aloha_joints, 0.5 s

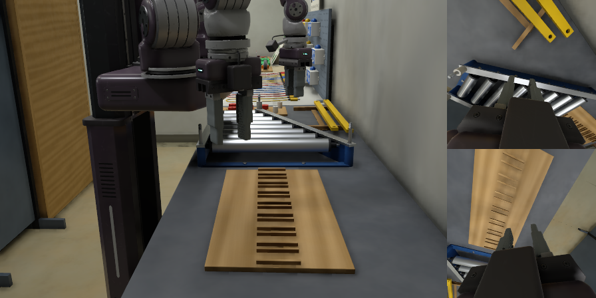R joints 52 -3 37 121 0 25 0, 220 -390 147, 0 0 -100, -79 -61 0, 40. L joints -1 0 37 125 3 18 35, 300 179 126, 0 -2 -100, 60 -80 1, 30. Torso joints 707. Base. Camera 350 -1073 325, -20 94 -28, 98 20 -3
[-0.021, -0.002, 0.642, 2.184, 0.058, 0.318, 0.612, 0.32, 0.903, -0.045, 0.639, 2.110, 0.007, 0.438, 0.001, 0.43, 0.707, 0.000, 0.000, 0.000]

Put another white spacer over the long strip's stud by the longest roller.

[0.471, 0.091, 0.647, 2.095, 0.005, 0.308, 0.171, 0.32, 0.902, -0.047, 0.639, 2.111, 0.004, 0.436, 0.005, 0.43, 0.707, 0.000, 0.000, 0.000]
